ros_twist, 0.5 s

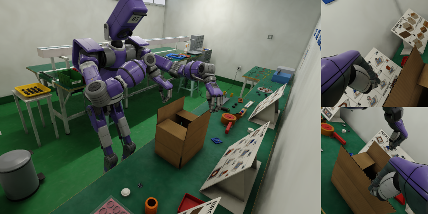R 460 -12 1103, 0 0 -100, 94 35 0, 0, tips 14 46 122, 21 51 126, 4 49 124, -12 51 122. L 704 60 1110, 19 -15 -97, -78 57 -24, 0, tips 13 -47 122, 21 -51 126, 3 -49 125, -12 -51 122. Base. Camera 980 -746 1522, -53 71 -46, 78 63 8

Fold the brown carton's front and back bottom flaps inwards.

right_twist: {linear: {x: 0.070, y: 0.000, z: -0.074}, angular: {x: 0.00, y: -0.01, z: 0.00}}
right_gripper: {position: 0.000}
right_thumb: {thumb_x: 0.000, thumb_y: 0.000, thumb_z: 0.000}
right_index: {index_x: 0.000, index_y: 0.000, index_z: 0.000}
right_middle: {middle_x: 0.000, middle_y: 0.000, middle_z: 0.000}
right_ring: {ring_x: 0.000, ring_y: 0.000, ring_z: 0.000}
left_twist: {linear: {x: -0.068, y: 0.000, z: -0.079}, angular: {x: 0.03, y: 0.05, z: 0.00}}
left_gripper: {position: 0.000}
left_thumb: {thumb_x: 0.000, thumb_y: 0.000, thumb_z: 0.000}
left_index: {index_x: 0.000, index_y: 0.000, index_z: 0.000}
left_middle: {middle_x: 0.000, middle_y: 0.000, middle_z: 0.000}
left_ring: {ring_x: 0.000, ring_y: 0.000, ring_z: 0.000}
cmd_vel: {linear: {x: 0.000, y: 0.000}, angular: {z: 0.000}}
